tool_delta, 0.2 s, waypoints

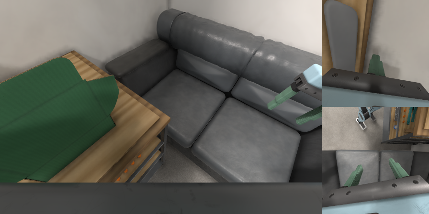R 345 318 206, -27 96 -4, -88 -23 42, 76. L -819 403 369, -50 74 45, -56 -67 49, 0. Base. Head 0 55. Camera 1286, 0 82 57, 100 0 0

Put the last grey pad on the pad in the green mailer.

R500500500 L497474522500502497501 B500500500 E499500
